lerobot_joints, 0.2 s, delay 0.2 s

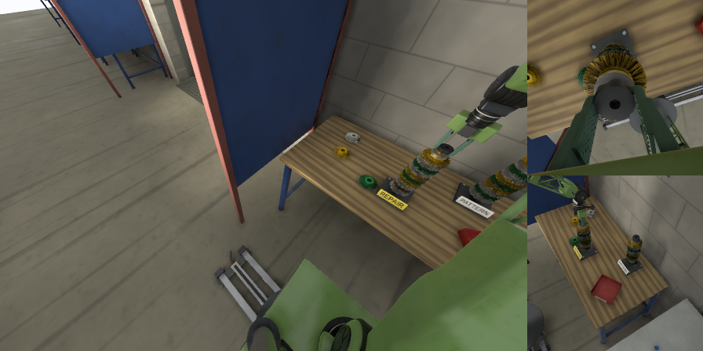R joints -4 30 103 0 47 -166, 812 49 317, 0 0 -100, -19 -98 0, 44. Torso joints 629. Base. Camera -5 244 801, 44 40 -81, 67 -74 0
{"j1.pos": -3.6, "j2.pos": 30.4, "j3.pos": 103.1, "j4.pos": 0.2, "j5.pos": 46.7, "j6.pos": -165.7, "grip.pos": 42, "t1.pos": 629.3, "forward.pos": 0.0, "left.pos": 0.0, "turn_left.pos": 0.0}

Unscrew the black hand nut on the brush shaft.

{"j1.pos": -3.6, "j2.pos": 30.4, "j3.pos": 103.0, "j4.pos": 0.2, "j5.pos": 46.7, "j6.pos": -160.4, "grip.pos": 53, "t1.pos": 629.2, "forward.pos": -0.1, "left.pos": -0.1, "turn_left.pos": 0.0}
